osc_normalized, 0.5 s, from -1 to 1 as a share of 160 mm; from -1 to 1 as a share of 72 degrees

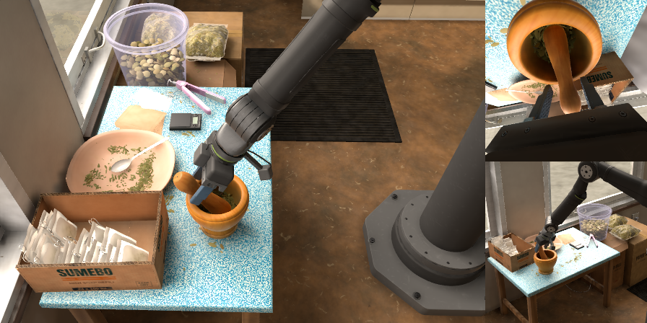R 377 658 137, 33 36 -87, -73 68 0, 56. Camera -98 977 859, 48 -45 -75, -69 -72 0

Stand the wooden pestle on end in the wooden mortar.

[-0.176, -0.191, 0.596, 0.000, 0.000, 0.000, -0.01]
